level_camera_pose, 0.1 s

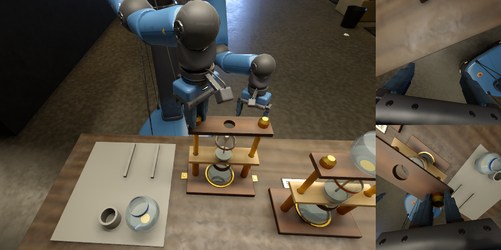R 12 353 347, 0 100 0, -73 0 -69, 25. L 240 569 557, 1 100 -9, -80 6 60, 94. Base. Camera 648, -2 74 68, 100 2 0
R503588337500600500427500431025 L560642389501600491420506560094 B500500500

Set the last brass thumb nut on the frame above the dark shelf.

R503589337500600500427500432040
